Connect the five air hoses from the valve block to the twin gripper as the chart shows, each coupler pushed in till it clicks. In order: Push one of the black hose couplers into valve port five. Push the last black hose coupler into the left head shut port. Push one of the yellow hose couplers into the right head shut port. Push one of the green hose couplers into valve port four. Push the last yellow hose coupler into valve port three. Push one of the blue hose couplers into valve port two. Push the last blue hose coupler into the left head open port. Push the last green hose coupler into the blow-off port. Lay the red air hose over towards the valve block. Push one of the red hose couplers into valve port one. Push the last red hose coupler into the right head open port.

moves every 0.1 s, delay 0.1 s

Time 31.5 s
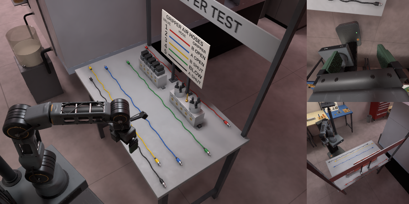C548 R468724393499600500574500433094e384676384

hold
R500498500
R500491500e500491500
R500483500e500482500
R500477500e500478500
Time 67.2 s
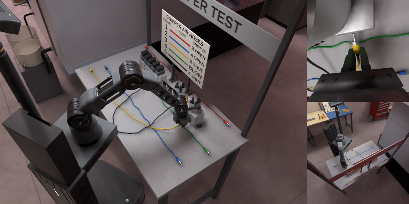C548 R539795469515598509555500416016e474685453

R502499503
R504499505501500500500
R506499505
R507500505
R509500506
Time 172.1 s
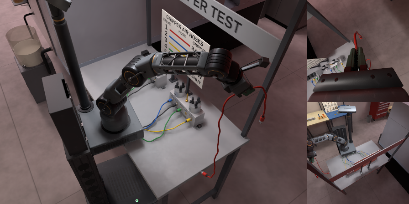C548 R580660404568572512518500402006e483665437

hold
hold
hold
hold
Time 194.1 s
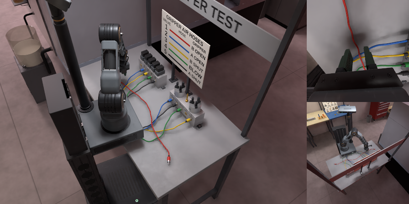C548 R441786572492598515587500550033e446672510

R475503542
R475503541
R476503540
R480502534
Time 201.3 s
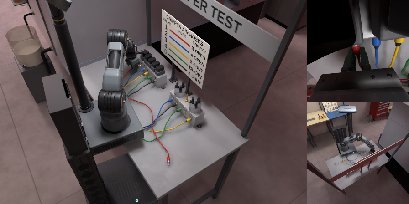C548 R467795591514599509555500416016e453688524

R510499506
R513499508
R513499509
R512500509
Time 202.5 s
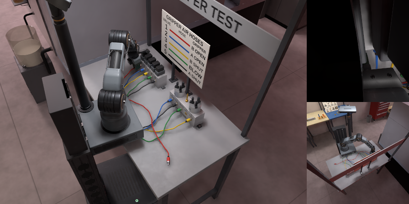C548 R470795592514599510555501417016e455689524

hold
R499499499
hold
R499500500
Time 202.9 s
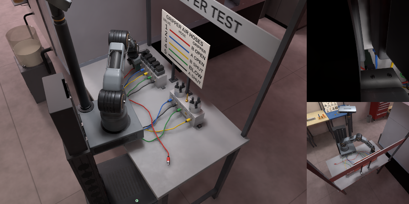C548 R469795592514599509555500417032e454689524

hold
hold
hold
R501500500
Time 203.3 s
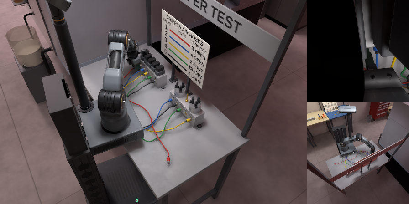C548 R469795592514599509555500417032e454689525

hold
hold
hold
hold
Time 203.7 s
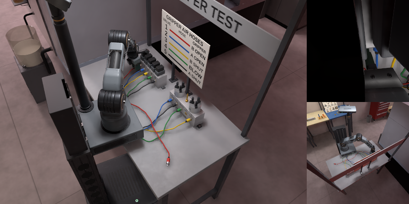C548 R469795592514599509555500417032e454690525

hold
hold
hold
hold
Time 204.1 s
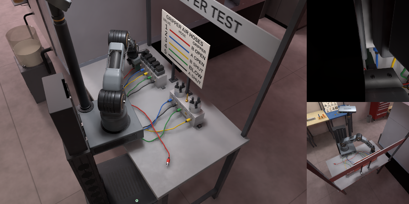C548 R469795592514599509555500417032e454690525

hold
hold
hold
hold
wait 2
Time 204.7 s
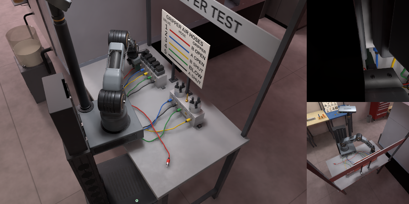C548 R469795592514599509555500417032e454690525

hold
hold
hold
hold
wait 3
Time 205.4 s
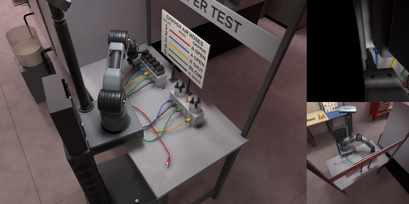C548 R469795592514599509555500417032e454690525

hold
hold
hold
hold
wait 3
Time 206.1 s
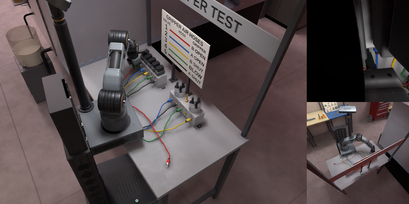C548 R469795592514599509555500417032e454690525

hold
hold
hold
R496487496
R491474491501501500500
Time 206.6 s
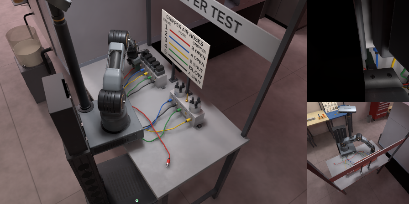C548 R469794592514599509555500417032e454688523

R489465484501503500500
R491464476500506500500
R503474467500511500500
R517487460500516500500
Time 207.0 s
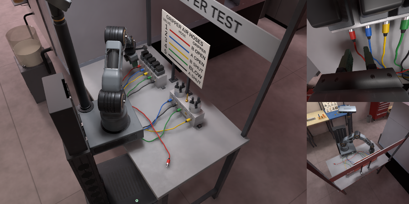C548 R465780584515598510549501413032e452675513

R524496458499518500500
R525500458499519500500
R525501458499519500500
R525501458499519500500
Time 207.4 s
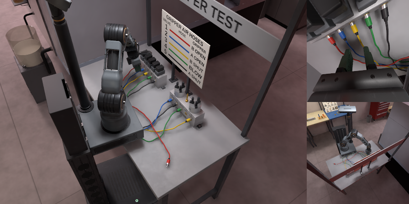C548 R476778563517598504521501402032e456668504

R524501458500519500500
R524501457500519500500
R523500457499518500500
R523500458499518500500
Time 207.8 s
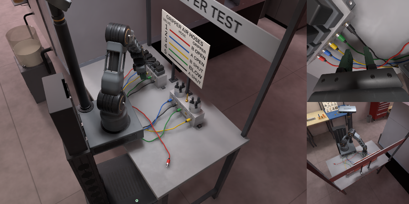C548 R487778544517599499492501400032e460663495

R522500458500519500500
R522500457500519500500
R521501456499518499500
R521501456499518499500
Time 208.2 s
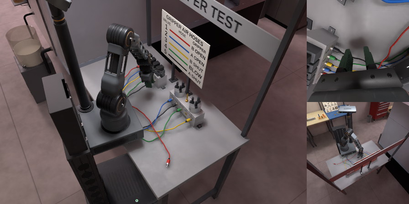C548 R495778528516599495468501405032e463660487

R520500457499519500500
R520500457500519500500
R520500456500518500500
R519500455499518500500
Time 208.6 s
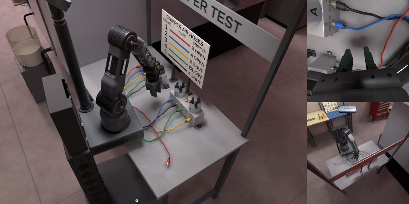C548 R504779509514599491442501418032e466658479

R518500455499519499500
R518500455499519499500
R518500455499518500500
R517501455500518500500
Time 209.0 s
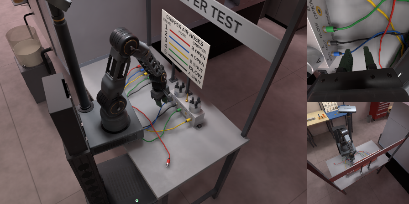C548 R511779489511599487422500438032e469657472

R516501454500519500500
R514501452499519500500
R512503450499519500500
R510506449499518499500
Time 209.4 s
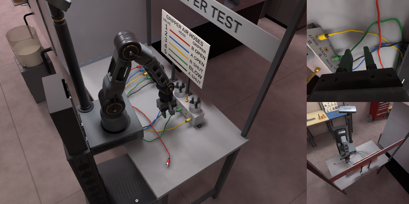C548 R518780466506599485406500466032e473657464

R507508448499518499500
R505509448499517500500
R502512448499516500500
R500514448499516500500
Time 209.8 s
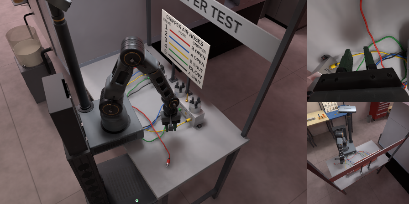C548 R520783446502599483401500488032e480660456

R497514448499515500500
R496514450499514500500
R495512457499512500500
R495509467499509500500
